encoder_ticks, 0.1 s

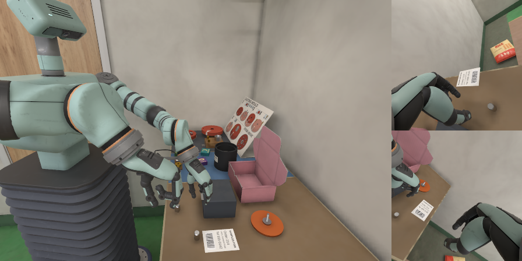R joints 84 94 -78 119 91 -66 71, 477 -329 263, 0 0 -100, 100 1 0, 11, tips 12 23 104, 13 56 105, 5 37 62. L joints 72 -1 -51 61 57 -82 58, 530 -168 137, 0 1 -100, -84 54 0, 18, tips 13 -18 105, 13 -60 105, 5 -36 62. Torso joints 315. Base. Camera 565 -588 509, -10 93 -36, 99 11 0
3008,3119,1156,3402,3088,1295,2853,11,12,23,104,13,56,105,5,37,62,2873,2033,1468,2740,2696,1120,2712,18,13,-18,105,13,-60,105,5,-36,62,315,0,0,2048

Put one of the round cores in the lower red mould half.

3008,3119,1156,3402,3088,1294,2853,11,13,22,104,13,56,105,5,37,62,2889,2030,1351,2675,2714,1257,2697,18,13,-18,104,13,-60,105,5,-36,62,315,0,0,2048
